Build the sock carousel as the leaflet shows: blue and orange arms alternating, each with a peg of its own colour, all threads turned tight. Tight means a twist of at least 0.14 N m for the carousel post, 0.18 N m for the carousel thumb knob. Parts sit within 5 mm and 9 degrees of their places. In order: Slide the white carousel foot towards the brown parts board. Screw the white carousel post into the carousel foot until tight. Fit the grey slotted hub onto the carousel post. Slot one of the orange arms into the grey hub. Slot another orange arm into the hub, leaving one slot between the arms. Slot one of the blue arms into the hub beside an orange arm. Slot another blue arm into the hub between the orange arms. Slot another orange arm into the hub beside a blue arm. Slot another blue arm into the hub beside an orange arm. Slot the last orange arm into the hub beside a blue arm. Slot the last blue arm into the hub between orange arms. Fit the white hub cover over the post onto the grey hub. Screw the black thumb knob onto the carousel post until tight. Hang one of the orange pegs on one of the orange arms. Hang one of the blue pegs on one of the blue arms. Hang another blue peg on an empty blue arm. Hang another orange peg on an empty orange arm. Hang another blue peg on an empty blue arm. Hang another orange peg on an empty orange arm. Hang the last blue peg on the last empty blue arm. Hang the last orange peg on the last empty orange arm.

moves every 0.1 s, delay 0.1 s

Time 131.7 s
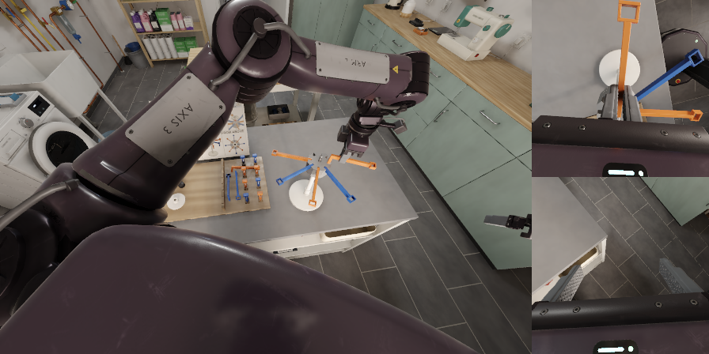C557 R643593277540583539586480453110e610511179 L562610339499600501472501404007e493522313 E522557

L497506498499500499500
hold
hold
L497502499
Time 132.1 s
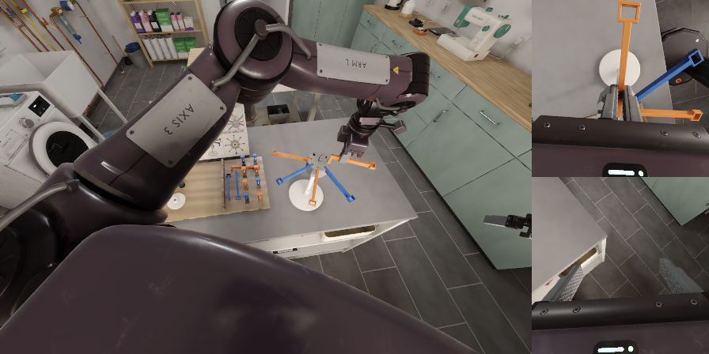C557 R643593277540583539586480453110e610511180 L562610340499600501472501404007e493522313 E522557

L497499499
L497496499
L498494498
L498495498
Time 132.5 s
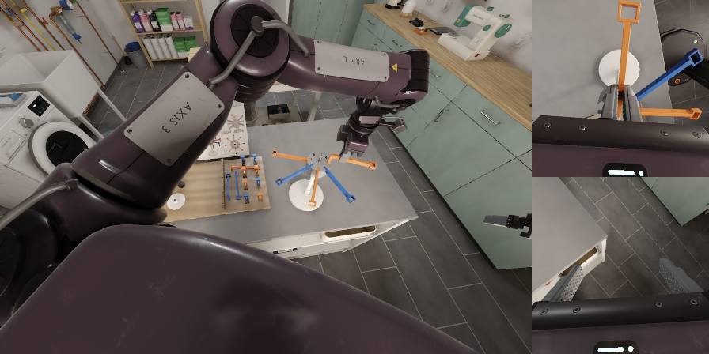C557 R643593277540583539586480453110e610511179 L562609339500600500472500404007e492522313 E522557

L498497498
hold
hold
hold
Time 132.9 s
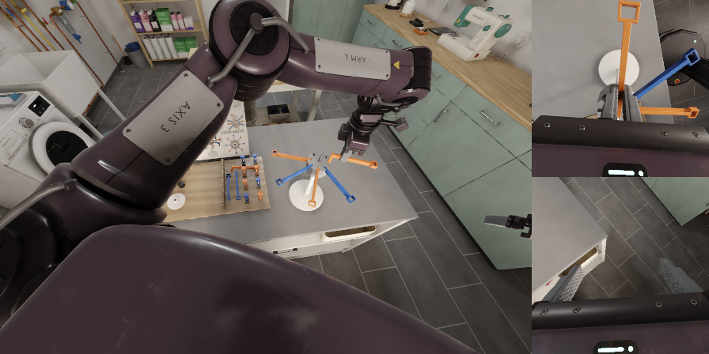C557 R643593277540583539586480453110e610511179 L562608339500600500472500404007e492521313 E522557

L498501499500499500500
L498503499
L498504499
L498505499
L498506499
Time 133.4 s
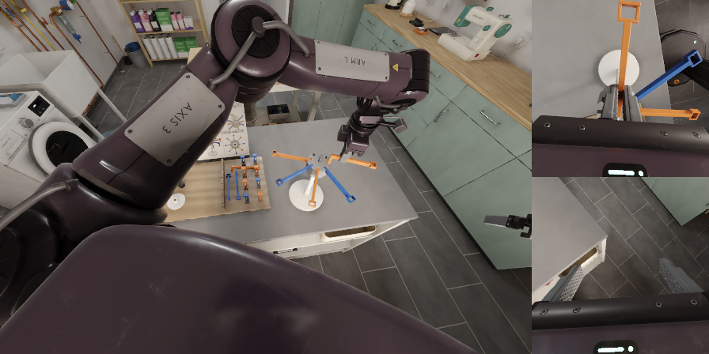C557 R643593277540583539586480453110e610511179 L562609339500600500473500404007e492522313 E522557

L497506498
hold
hold
L497502499
